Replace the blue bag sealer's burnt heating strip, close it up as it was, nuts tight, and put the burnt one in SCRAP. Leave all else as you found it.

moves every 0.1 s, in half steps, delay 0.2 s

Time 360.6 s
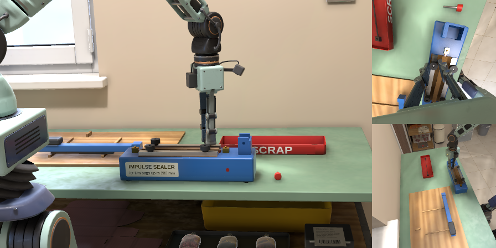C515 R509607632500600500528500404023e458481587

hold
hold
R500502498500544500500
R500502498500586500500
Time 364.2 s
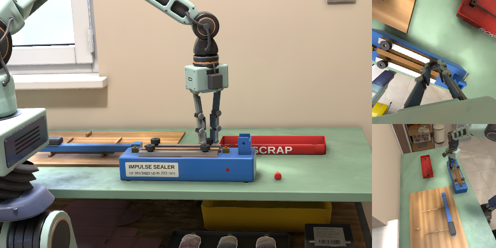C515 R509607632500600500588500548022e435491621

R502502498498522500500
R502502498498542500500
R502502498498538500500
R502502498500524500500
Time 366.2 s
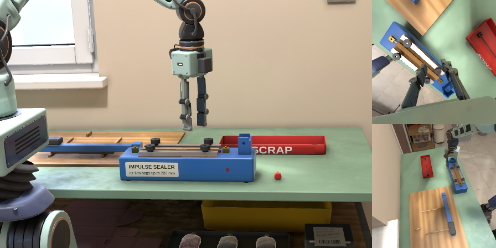C515 R497597640500600500547500588046e425480618

R440504540500390500500
R440506540500390500500
R441506538500394502500
R440508540502392502500
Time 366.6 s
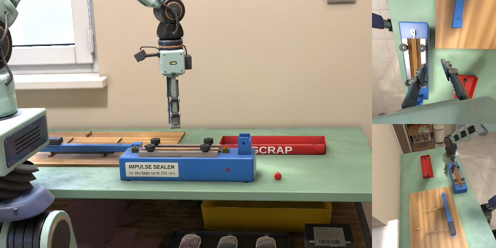C515 R484598648501600500468500595046e422474615

R439508538502394502500
R439510538500394500500
R441512538500392500500e494498503
R442514540502392500500e498502502
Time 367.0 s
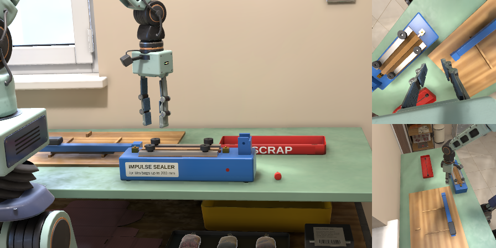C515 R471599657500600500410500543046e421472613

R441518538502392502500e502504502
R443518536500394502500
R443520538500392500500
R443526538502392500500
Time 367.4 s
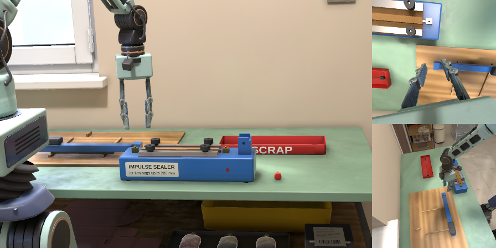C515 R458603665500600500407500463046e421473614

R447530533502394502500
R462532524502412502500
R477528514502436500500
R489518507500466500500
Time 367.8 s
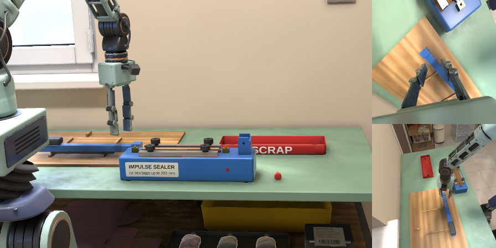C515 R447609673500600500461500408046e424477616

hold
hold
hold
hold
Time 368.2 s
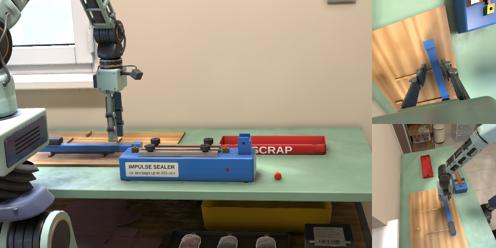C515 R445612674500600499482500402046e425479617

hold
R500504498
R498510498500498500500
R498520498
R500526500
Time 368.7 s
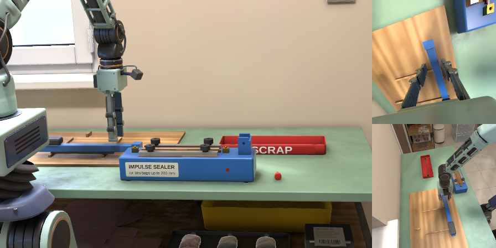C515 R445612674500600500482500402046e425479617

R500530500
R500528500
R500518500
R500508500502500500464
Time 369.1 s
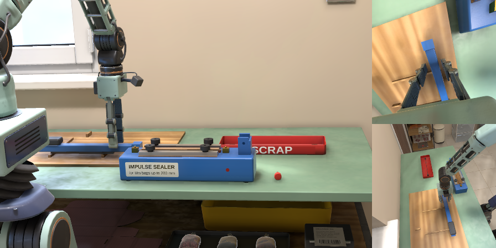C515 R444618674500600499482499402046e426483620

hold
R500500500
hold
hold
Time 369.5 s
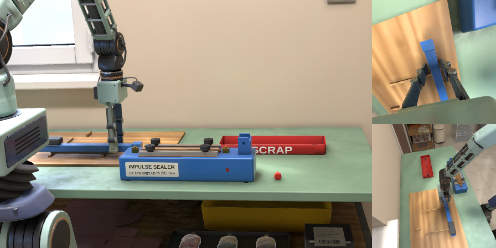C515 R444620674500600500482500402031e426483620

hold
hold
R500488500
R504472498
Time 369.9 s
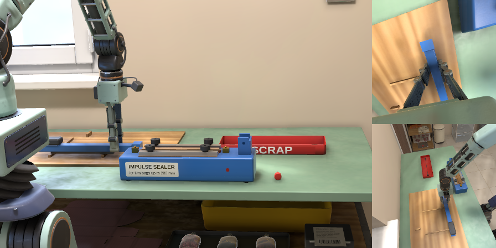C515 R444620674500600500483500402027e426483620

R525452484
R551438465504500502500
R568442451506500503500
R573454447
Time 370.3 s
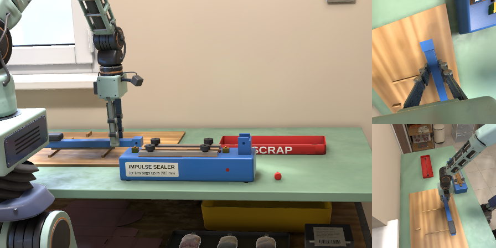C515 R448613672502600501483501402027e427476614

R577464444504500502500
R577466444504500500500
R579468442506502499500
R579472442
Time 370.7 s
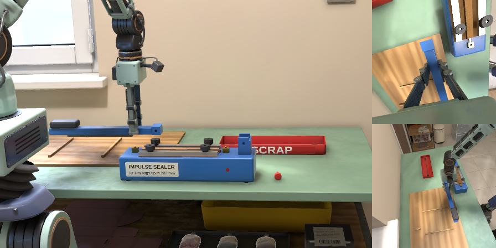C515 R464603660501600505483505402027e434470602

R581476442504500502500
R581474444506500499500e528490455
R579478442506502499500e526494457
R581480442506502499500
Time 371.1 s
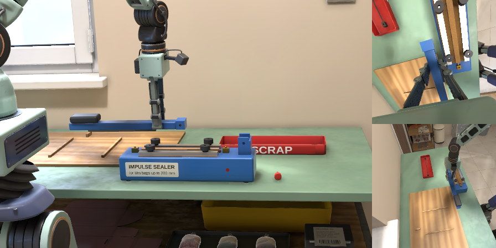C515 R481598647502600508483508402027e441467591

R583484442
R583484440504500502500
R581492440506500501500
R579498444506502499500
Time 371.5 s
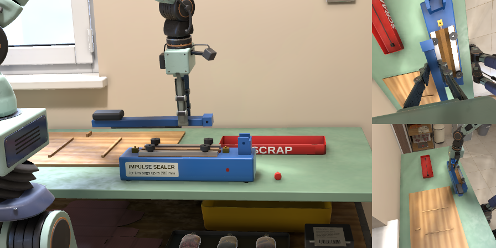C515 R499594635502599511482511402027e448468581

R562510456506502499500
R541520470
R521516484
hold
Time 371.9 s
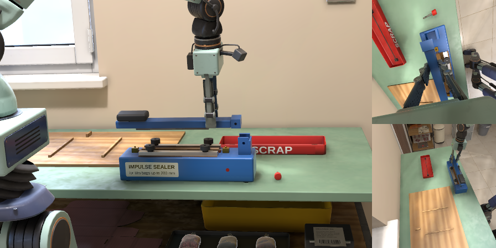C515 R513595624503599515482515403027e455472575

hold
hold
R500502500
R500506502
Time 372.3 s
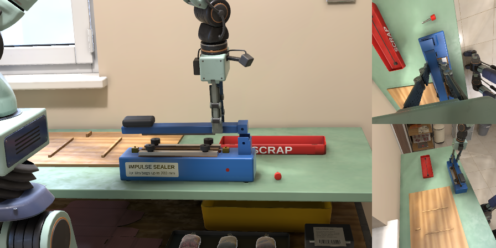C515 R515596622503599515482515403027e455472575

R500512502
R500512500
R498508496
R497502494500500504500
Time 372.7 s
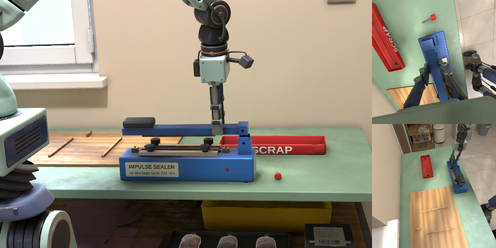C515 R515598623503599515482515403027e457473575

R500500496492500505500
R500502500484500506500
R500506502480500506500
R500508502482500506500
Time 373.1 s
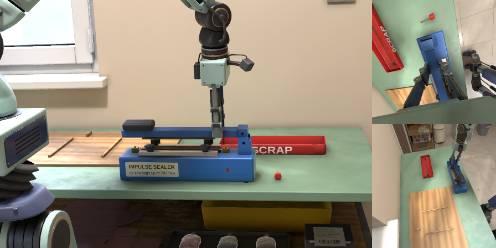C515 R515599622502599511482511402027e457475579

R500510502488500503500
R498512502
R498508502
hold
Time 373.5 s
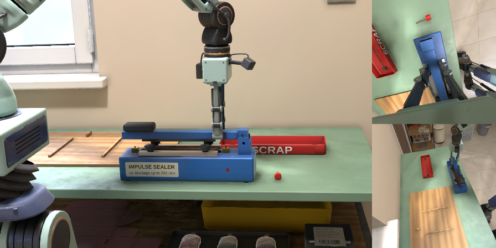C515 R516601623500600499482499402027e457478585

hold
hold
R500508500
R500516500
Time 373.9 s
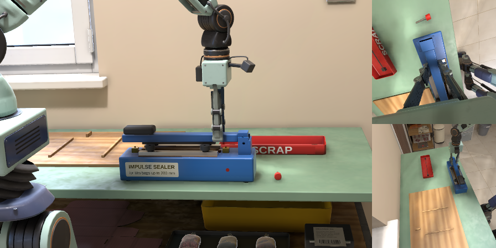C515 R515602623500600500482500402027e457479585

R502514498
R504506498
R504502500
R500502500
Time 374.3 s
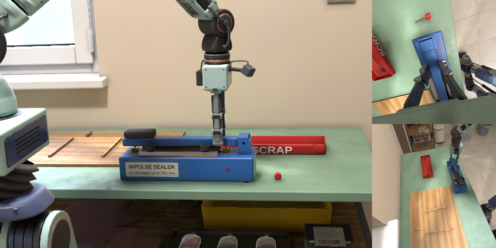C515 R516605623500600500482500402027e459480585

hold
hold
R498502500500500500517
hold
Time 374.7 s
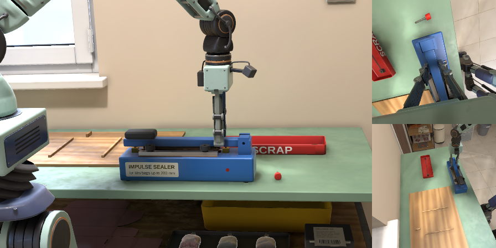C515 R516605623500600500482500402027e459481585

R500502500
hold
hold
hold
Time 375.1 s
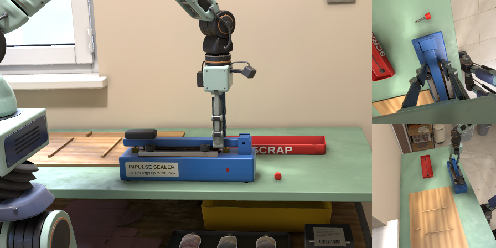C515 R516606623500600500482500402044e459481585

R500484500
R500456500
R516436494500516500500
R543432484500546500500
R568444473500568500490
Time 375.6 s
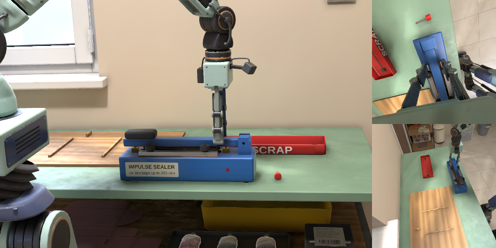C515 R516599623500600500481500402044e457477583

R583462468502574502500
R589490463502576502500
R589520463500576502500
R577548468500576500500
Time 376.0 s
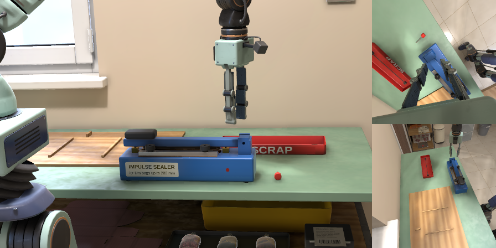C515 R531589617500600501437501423034e461482583

R560572476500574500500
R542588482502576500500
R527596489502576500500
R516590494502568500500
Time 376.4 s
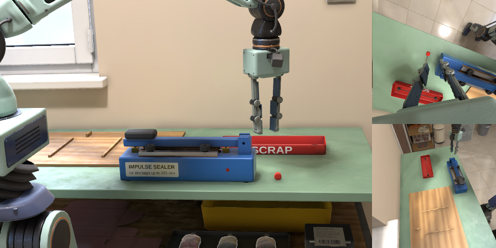C515 R546600611499600502405500469034e470498584

R506572499500552500500
R502546500500534500500
R500520502500516498500
R500504500
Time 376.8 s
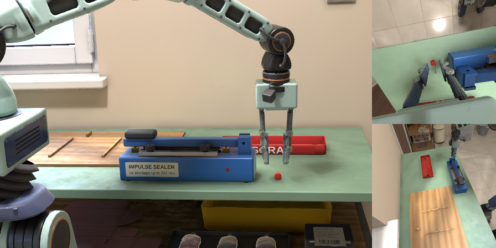C515 R549618609500600503401499514034e474509587

hold
hold
R504504500500496500500
R508510501500492500500
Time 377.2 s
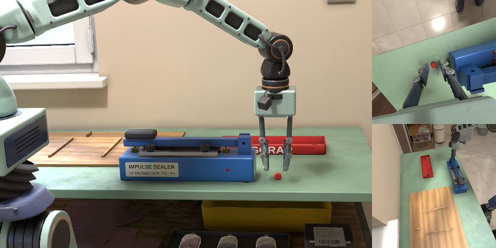C515 R549619610501600503402500518034e473508587

R506526501
R502536500
R500530500
R502512502502500500466
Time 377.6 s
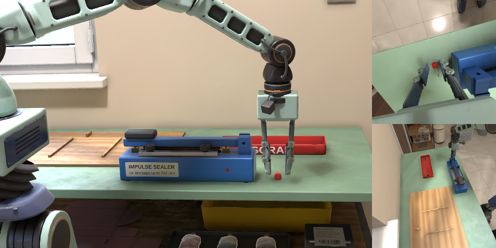C515 R550624610500600503401500514034e475513587

hold
R498500500500498500500
hold
hold
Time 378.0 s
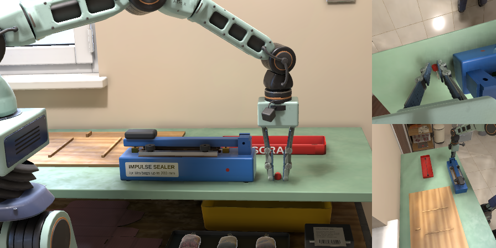C515 R550626610500600504401500514017e475514587

hold
R500486500
R498470496
R482448484504502500500e483438494
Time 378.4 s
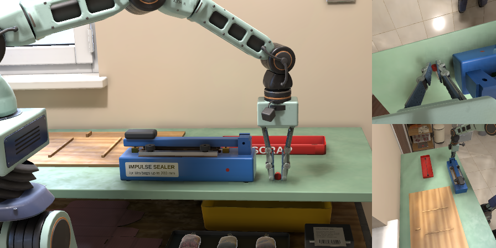C515 R550625610501600503401500513016e475513587

R465436469508502499500
R450436457510502499500
R439450448510504499500
R429462449510504501500
